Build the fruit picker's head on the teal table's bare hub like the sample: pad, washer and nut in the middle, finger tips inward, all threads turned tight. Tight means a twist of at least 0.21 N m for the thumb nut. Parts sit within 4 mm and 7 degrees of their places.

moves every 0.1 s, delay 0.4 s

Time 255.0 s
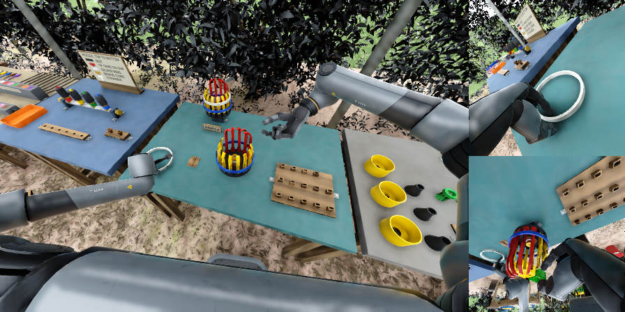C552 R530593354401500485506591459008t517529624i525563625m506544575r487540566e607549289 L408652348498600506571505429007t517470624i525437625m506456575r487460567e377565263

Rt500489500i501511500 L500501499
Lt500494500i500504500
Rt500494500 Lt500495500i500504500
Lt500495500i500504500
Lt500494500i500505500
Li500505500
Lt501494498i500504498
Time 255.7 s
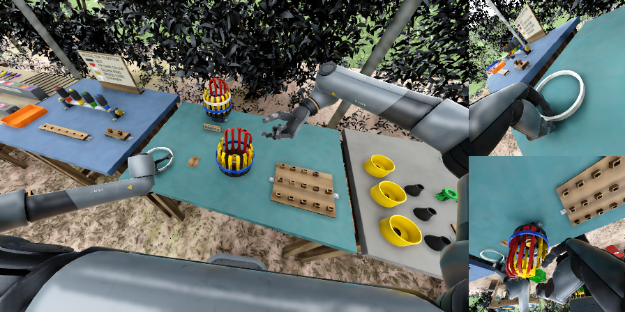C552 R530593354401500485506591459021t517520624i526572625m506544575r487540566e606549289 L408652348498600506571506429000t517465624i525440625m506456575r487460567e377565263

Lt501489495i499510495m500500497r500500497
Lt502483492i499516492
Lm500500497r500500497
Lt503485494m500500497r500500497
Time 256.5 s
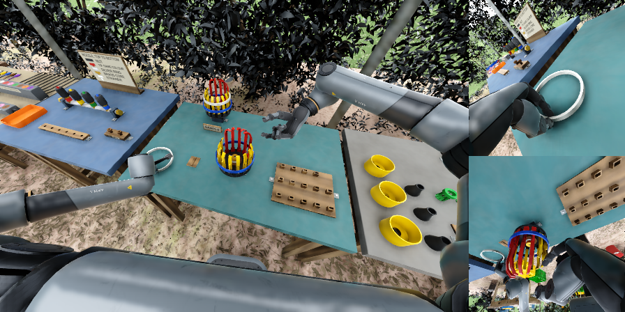C552 R530593354401500485506591459024t517518624i526574625m506544575r487540566e607549288 L408652348498600506571505429000t515459623i524445624m506456572r487460564e377565263

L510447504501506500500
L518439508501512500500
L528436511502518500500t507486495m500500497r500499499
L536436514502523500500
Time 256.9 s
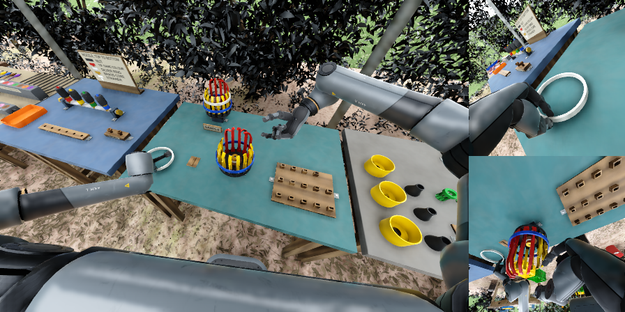C552 R530593354401500485506591459024t517518624i526574625m506544575r487540566e607549288 L408647348499600506570506429000t515459623i524445624m506456568r487460560e376561262

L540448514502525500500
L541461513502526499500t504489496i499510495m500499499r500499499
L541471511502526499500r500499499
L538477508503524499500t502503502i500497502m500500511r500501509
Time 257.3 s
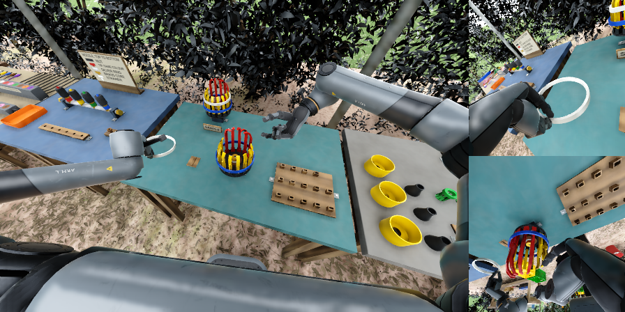C552 R530593354401500485506591459024t517518624i526574625m506544575r487540566e607549289 L416622351500600509558507419000t513458622i524446624m506456566r487460558e376544261

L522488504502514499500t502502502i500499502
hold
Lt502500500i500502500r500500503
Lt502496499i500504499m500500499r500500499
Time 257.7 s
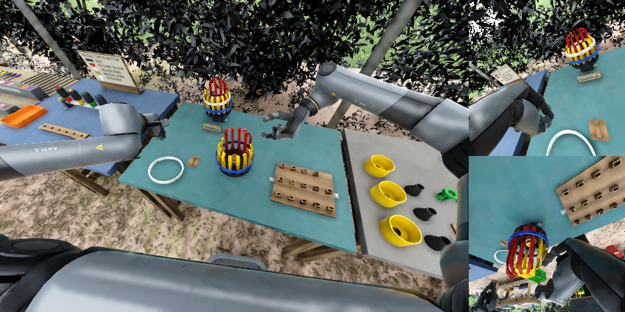C552 R530593354401500485506591459024t517518624i526574625m506544575r487540566e606549289 L433604357503599511523510403000t514455621i524449623m506456563r487458557e377538262

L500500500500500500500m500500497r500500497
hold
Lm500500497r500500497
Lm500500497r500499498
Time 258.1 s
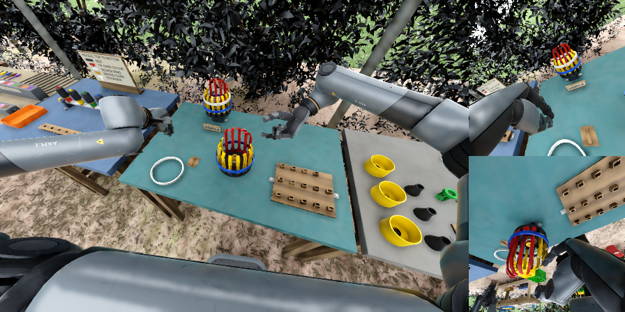C552 R530593354401500485506591459024t517518624i526574625m506544575r487540566e606549289 L439601358505599512511511401000t515458623i524447625m506456574r487460566e377538263

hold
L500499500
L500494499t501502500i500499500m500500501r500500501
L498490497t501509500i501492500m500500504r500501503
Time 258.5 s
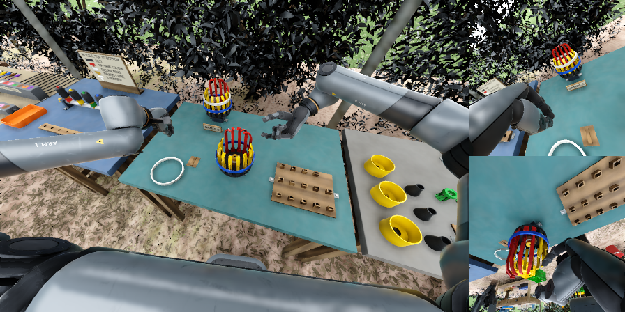C552 R530593354401500485506591459024t517518624i526574625m506544575r487540566e607549288 L439601358505599512511511401000t516457623i524448625m506456571r487460563e377538263

R500499500500499500500 L493495493499499500500t501513500i501489500m500500506r500501505
L488506487499498500500i501490500
R499499500 L482525480499496501500i500495500
L477541475499495501500
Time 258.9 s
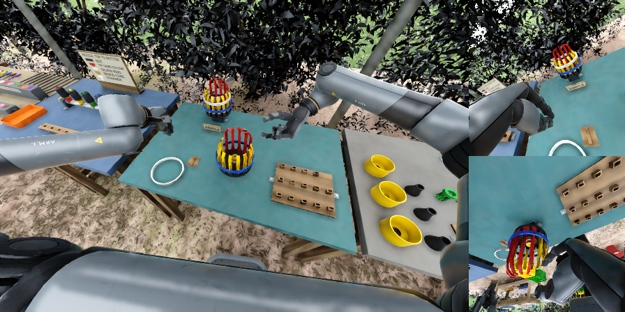C552 R530593354401500485506591459024t517518624i526574625m506544575r487540566e607549288 L439599357506599512511511401000t515458623i524447625m506456570r487459562e377537263

L474551472498495500500
L473553471498495500500
L473553470498495500500
L475551472498496500500
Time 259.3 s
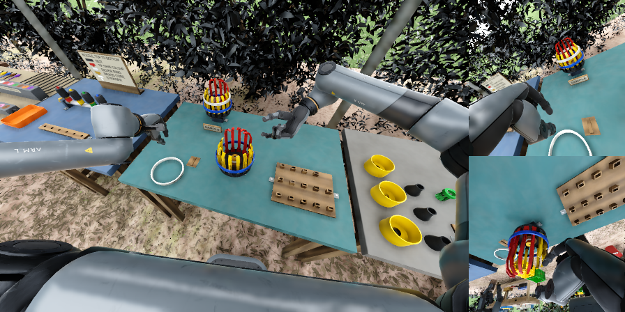C552 R530593355401500484506591459024t517518624i526574625m506544575r487540566e606549289 L433605351504599511515510402007t516470623i525437625m506456575r487460567e378528258

L479551476498496501500
L484548481499497501500
L491537489499498500500
L495524495
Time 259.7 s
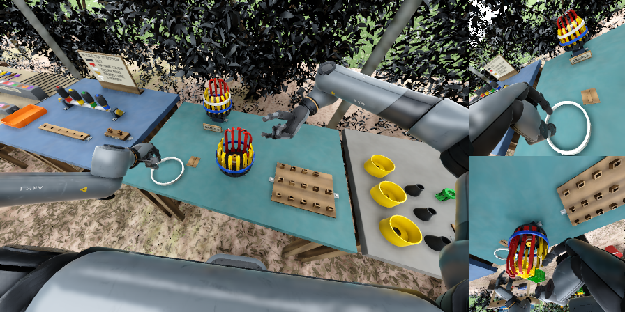C552 R530593354401500484506591459024t517518624i526574625m506544575r487540566e606549289 L423625340503600509521508403007t516470623i525437625m506456575r487460567e378527256

L498511498
hold
hold
L500500500
